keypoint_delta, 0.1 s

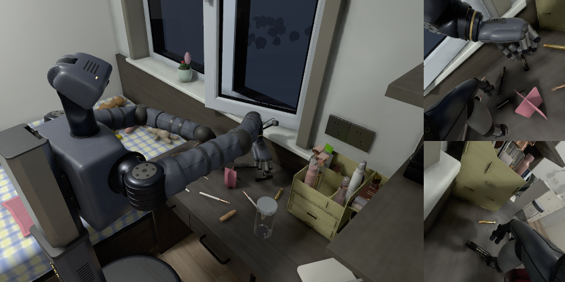R 222 812 943, 0 100 0, 32 0 -95, 31, tips 15 24 124, 24 70 125, 6 70 125, -10 40 66, -22 39 60. L 54 812 981, 0 100 0, -75 0 -66, 74, tips 15 -2 124, 23 -91 125, 6 -91 125, -10 -40 66, -21 -39 60. Base. Camera 880, 0 57 82, 100 0 0

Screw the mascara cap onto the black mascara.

R501506500498500505501499496t500500500i500500500m500500500r500501500l501500500 L500506500496499497503499503t500500500i500500499m500500500r500500500l500500500 B500500500
